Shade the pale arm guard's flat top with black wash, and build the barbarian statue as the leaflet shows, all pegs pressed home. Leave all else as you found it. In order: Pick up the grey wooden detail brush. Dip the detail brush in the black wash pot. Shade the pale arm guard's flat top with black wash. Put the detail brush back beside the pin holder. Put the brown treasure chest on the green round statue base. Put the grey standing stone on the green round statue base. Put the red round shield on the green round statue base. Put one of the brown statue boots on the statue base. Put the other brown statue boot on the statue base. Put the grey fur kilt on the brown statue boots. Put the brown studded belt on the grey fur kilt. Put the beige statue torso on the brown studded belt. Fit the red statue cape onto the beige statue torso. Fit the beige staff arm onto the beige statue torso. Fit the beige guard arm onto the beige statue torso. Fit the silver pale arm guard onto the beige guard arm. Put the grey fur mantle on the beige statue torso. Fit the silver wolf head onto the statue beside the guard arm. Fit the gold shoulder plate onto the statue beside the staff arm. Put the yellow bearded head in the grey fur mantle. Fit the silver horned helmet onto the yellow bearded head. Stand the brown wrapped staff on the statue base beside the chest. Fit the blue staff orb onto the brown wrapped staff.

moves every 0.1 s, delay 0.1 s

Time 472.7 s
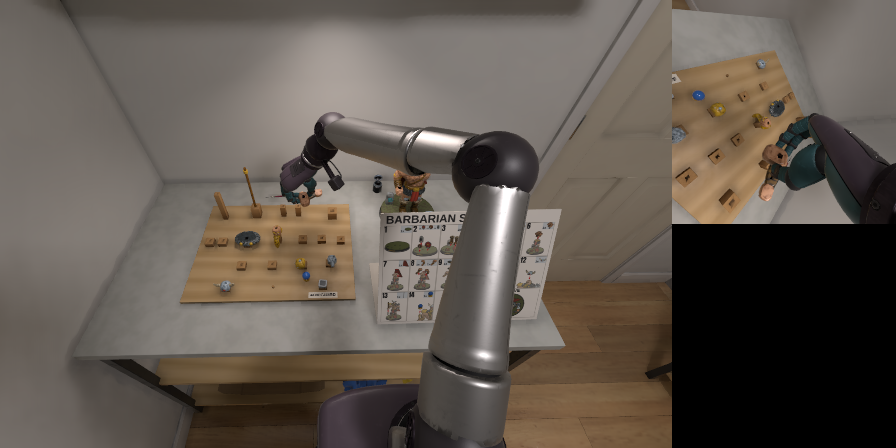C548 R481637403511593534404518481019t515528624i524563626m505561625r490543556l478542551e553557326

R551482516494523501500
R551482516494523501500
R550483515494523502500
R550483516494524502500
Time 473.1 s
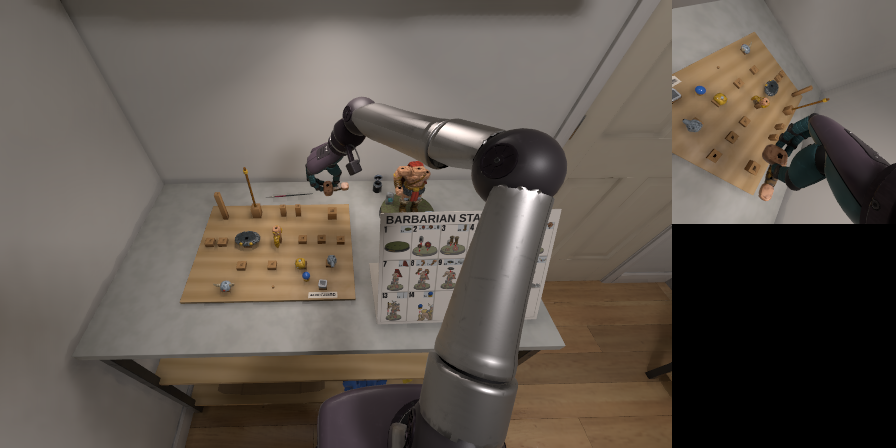C548 R495633410517596523402517505019t515528624i524563625m505561625r490543556l478542551e554556323

R551483516494524503500
R551483516494523503500
R552482516494523504500
R552483515495523504500
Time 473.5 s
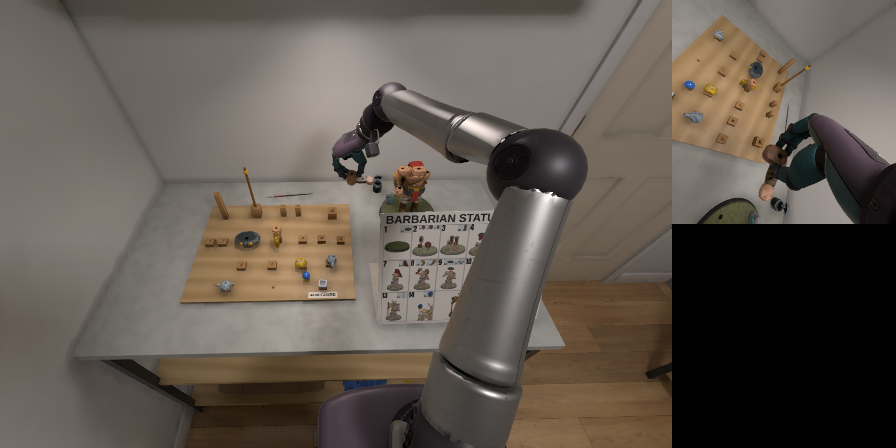C548 R515626414519598511406515531019t515528624i524563625m505560625r490543556l478542551e560554320

R551483515495523504500
R552483515495523504500
R551483515495523505500
R552483515496524505500
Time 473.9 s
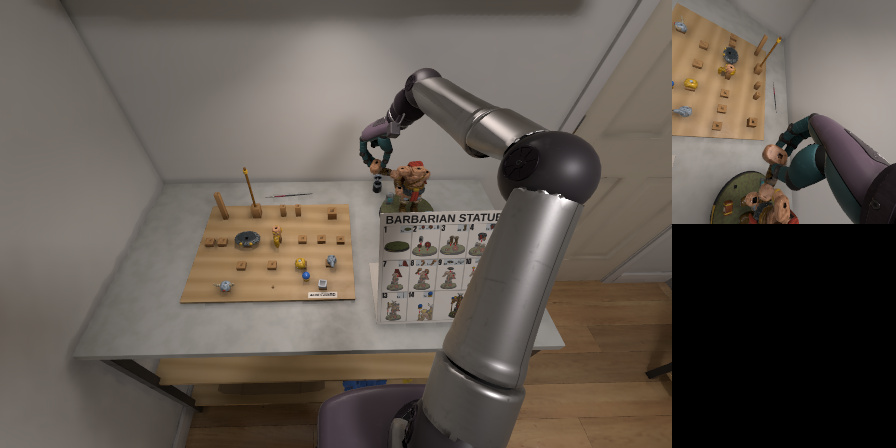C548 R532621419515599500417513554019t515528624i524563625m505560625r490543556l478542551e563555320

R552483515497524505500
R552482515497523506500
R552483515497523506500
R552483515498523506500
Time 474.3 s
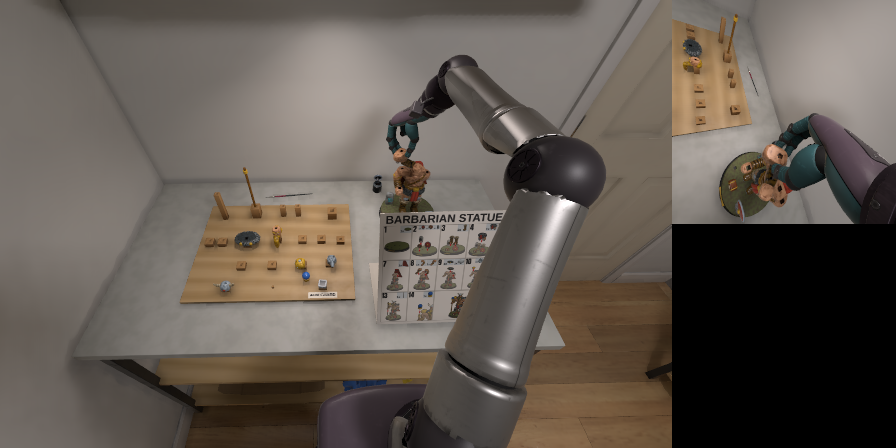C548 R546617425507599493434510574019t515528624i524563625m505560625r490543556l478542551e563560323

R551484514498523506500
R551490514499523506500
R549500513499524507500
R539519510499524507500
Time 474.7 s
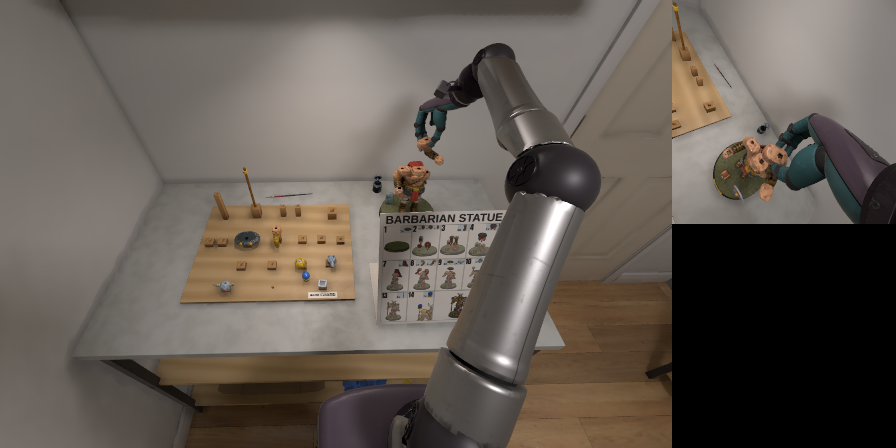C548 R562613430498599490455508589019t515528624i524563625m505560625r490543556l478542551e566565325

R526535506500523507500
R513543502500521506500
R506543499501519505500
R501535498501515504500t502524492i497483494m501490495
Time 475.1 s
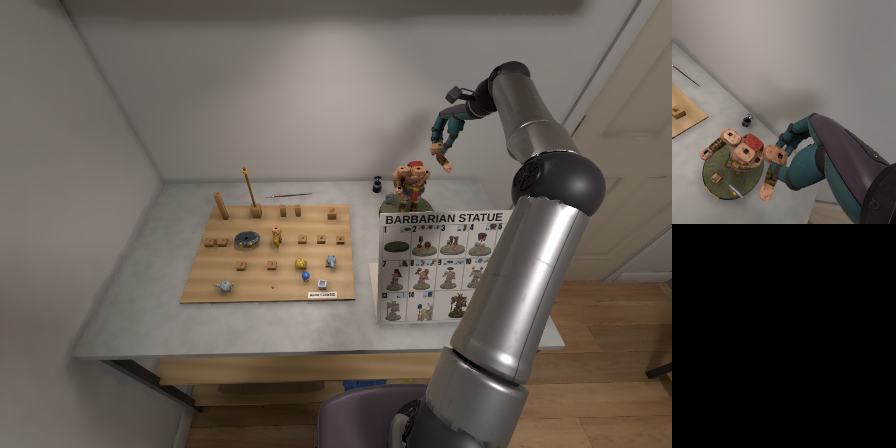C548 R571624433487599491479506598019t515528624i524563625m505560625r490543556l478542551e569565324

R501526498501510502500e505499496
R500516498
R499510499
R499505499500501500500
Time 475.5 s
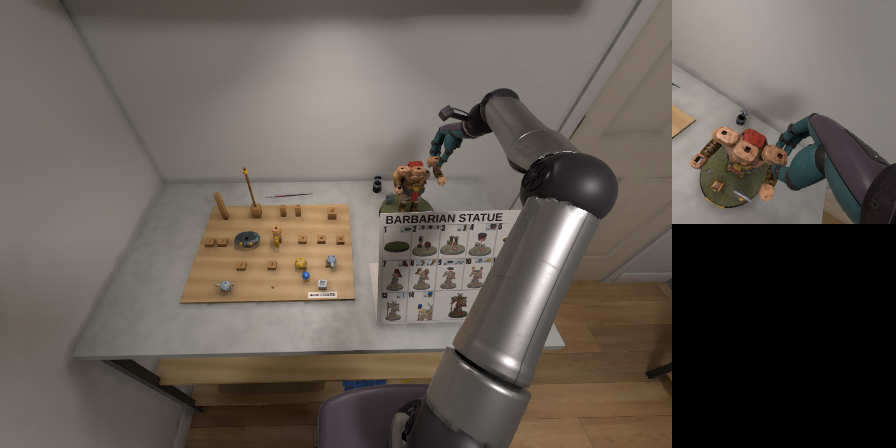C548 R571632433483598493490505599019t515528624i524563625m507561625r490543556l478542551e571565323

hold
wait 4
R499498499
R498498499
hold
